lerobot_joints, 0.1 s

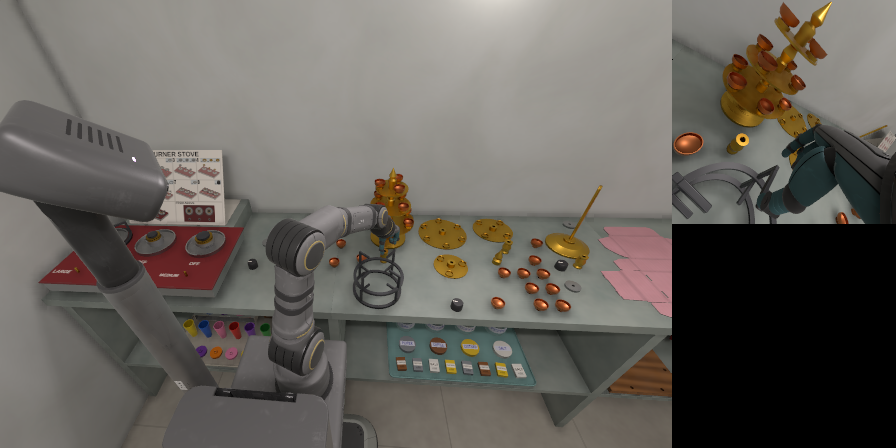R joints 21 3 -9 114 -12 27 19, 445 -224 1011, 0 1 -100, 77 -63 -1, 36, tips 12 6 104, 13 72 105, 6 37 63. Torso joints 533. Base. Camera -291 -147 1678, 78 10 -61, 9 -99 -4
{"j1.pos": 21.2, "j2.pos": 3.4, "j3.pos": -8.5, "j4.pos": 114.3, "j5.pos": -11.6, "j6.pos": 26.5, "j7.pos": 18.6, "grip.pos": 44, "thumb_x.pos": 12.4, "thumb_y.pos": 6.3, "thumb_z.pos": 104.3, "index_x.pos": 12.5, "index_y.pos": 72.3, "index_z.pos": 105.3, "middle_x.pos": 5.5, "middle_y.pos": 37.0, "middle_z.pos": 62.5, "t1.pos": 533.3, "forward.pos": 0.0, "left.pos": 0.0, "turn_left.pos": 0.0}

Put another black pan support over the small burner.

{"j1.pos": 21.6, "j2.pos": 3.3, "j3.pos": -9.2, "j4.pos": 114.4, "j5.pos": -13.2, "j6.pos": 26.6, "j7.pos": 20.5, "grip.pos": 44, "thumb_x.pos": 12.5, "thumb_y.pos": 6.3, "thumb_z.pos": 104.3, "index_x.pos": 12.8, "index_y.pos": 72.3, "index_z.pos": 105.4, "middle_x.pos": 5.5, "middle_y.pos": 36.6, "middle_z.pos": 62.1, "t1.pos": 533.3, "forward.pos": 0.1, "left.pos": -0.2, "turn_left.pos": 0.0}
